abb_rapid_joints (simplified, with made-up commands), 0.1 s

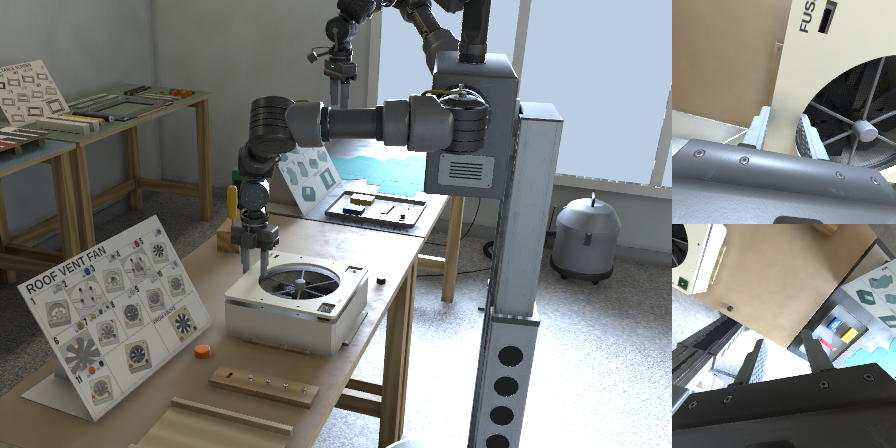R joints 144 46 -125 129 -74 32 -51, 401 -324 456, 0 0 -100, 61 -79 0, 48. L joints 89 7 -127 82 -55 4 -113, 538 115 111, 0 2 -100, -99 17 0, 37. Torso joints 929. Base. Camera 120 1633 878, 13 -92 -38, -99 -15 3
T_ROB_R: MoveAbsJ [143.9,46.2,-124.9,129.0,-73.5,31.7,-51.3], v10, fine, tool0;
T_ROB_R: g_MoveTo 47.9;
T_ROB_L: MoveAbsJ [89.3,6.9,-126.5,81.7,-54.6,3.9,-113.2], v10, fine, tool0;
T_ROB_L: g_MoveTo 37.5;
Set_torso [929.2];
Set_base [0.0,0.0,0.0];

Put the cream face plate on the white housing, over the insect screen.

T_ROB_L: MoveAbsJ [88.7,6.6,-126.8,80.9,-54.4,4.2,-113.6], v40, fine, tool0;
T_ROB_L: g_MoveTo 27.5;
